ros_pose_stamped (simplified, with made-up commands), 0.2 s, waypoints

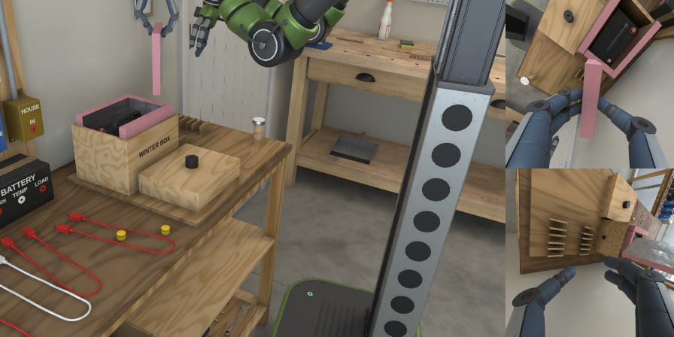R 633 -199 271, 7 64 -77, -18 77 62, 41, tips 0 -30 145, 12 29 147, -12 29 146. L 642 53 370, 3 -5 -100, 93 37 1, 15, tips 0 17 145, 12 -16 146, -12 -16 146. Base. Camera 70 1191 642, 22 -86 -47, -96 -28 7
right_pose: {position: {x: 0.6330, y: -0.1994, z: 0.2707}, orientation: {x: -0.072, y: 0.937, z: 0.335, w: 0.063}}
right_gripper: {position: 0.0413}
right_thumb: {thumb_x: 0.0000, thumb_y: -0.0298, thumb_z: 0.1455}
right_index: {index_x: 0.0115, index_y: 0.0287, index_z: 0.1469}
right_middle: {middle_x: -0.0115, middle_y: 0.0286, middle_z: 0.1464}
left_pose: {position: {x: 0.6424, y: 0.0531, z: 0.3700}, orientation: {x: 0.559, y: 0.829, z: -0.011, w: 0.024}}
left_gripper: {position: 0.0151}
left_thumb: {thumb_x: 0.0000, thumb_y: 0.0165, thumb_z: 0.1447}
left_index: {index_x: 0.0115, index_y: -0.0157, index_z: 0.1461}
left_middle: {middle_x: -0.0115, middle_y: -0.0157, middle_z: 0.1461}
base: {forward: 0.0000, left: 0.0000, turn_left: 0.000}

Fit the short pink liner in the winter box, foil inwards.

right_pose: {position: {x: 0.6331, y: -0.1987, z: 0.2708}, orientation: {x: -0.072, y: 0.938, z: 0.334, w: 0.063}}
right_gripper: {position: 0.0414}
right_thumb: {thumb_x: 0.0000, thumb_y: -0.0296, thumb_z: 0.1454}
right_index: {index_x: 0.0115, index_y: 0.0288, index_z: 0.1469}
right_middle: {middle_x: -0.0115, middle_y: 0.0287, middle_z: 0.1463}
left_pose: {position: {x: 0.6509, y: 0.1333, z: 0.3773}, orientation: {x: 0.393, y: 0.919, z: -0.010, w: 0.019}}
left_gripper: {position: 0.0001}
left_thumb: {thumb_x: 0.0000, thumb_y: 0.0056, thumb_z: 0.1406}
left_index: {index_x: 0.0115, index_y: -0.0063, index_z: 0.1428}
left_middle: {middle_x: -0.0115, middle_y: -0.0063, middle_z: 0.1428}
base: {forward: 0.0001, left: -0.0001, turn_left: 0.000}
